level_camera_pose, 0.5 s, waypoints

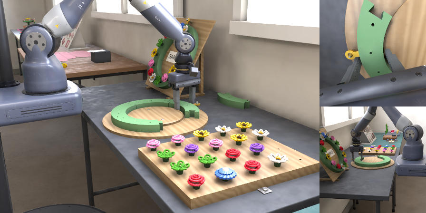R 81 364 1230, 0 100 0, -82 0 -57, 58. Base. Camera 396, -1 29 96, 100 2 0
R520591557500600500418500443058 B500500500

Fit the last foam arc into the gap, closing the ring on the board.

R530581562504600502418504443061
